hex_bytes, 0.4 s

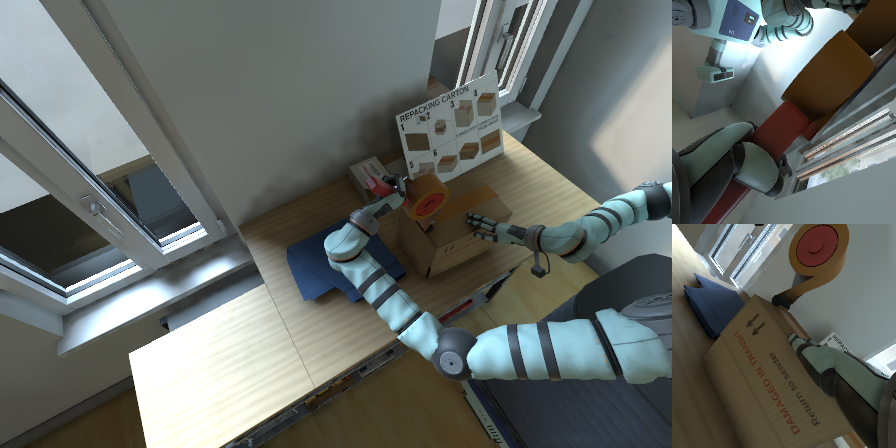R 359 823 467, -18 97 17, -69 -25 68, 28, tips 46 87 62, 23 123 78, 3 133 80. L 82 569 512, 8 -20 98, -91 39 16, 0, tips 15 -46 86, 17 -29 67, 5 -26 66. Base. Camera 983, -6 83 55, 100 7 0

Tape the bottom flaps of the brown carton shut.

800800800800800800D878008008007F57E38207F77BC83774B8177E38715AC53AFF4800800800800800800800800800800800800
